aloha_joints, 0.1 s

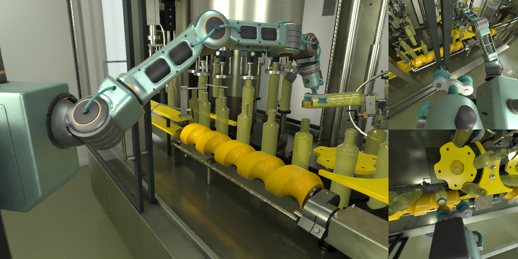R joints 138 34 -50 50 -14 -60 -8, 483 -799 472, 8 -34 -94, -56 -79 24, 0. L joints 147 30 101 85 59 -54 106, 381 19 806, 12 -79 -61, -99 -6 -11, 40. Torso joints 837. Camera -477 -585 666, 93 19 -31, 20 -98 0
[2.561, 0.525, 1.766, 1.488, 1.038, -0.936, 1.850, 1.00, 2.406, 0.586, -0.873, 0.875, -0.236, -1.040, -0.136, 0.00, 0.837]

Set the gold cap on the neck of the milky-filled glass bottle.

[2.561, 0.526, 1.766, 1.488, 1.038, -0.936, 1.850, 1.00, 2.397, 0.556, -0.895, 0.920, -0.229, -0.986, -0.137, 0.00, 0.837]
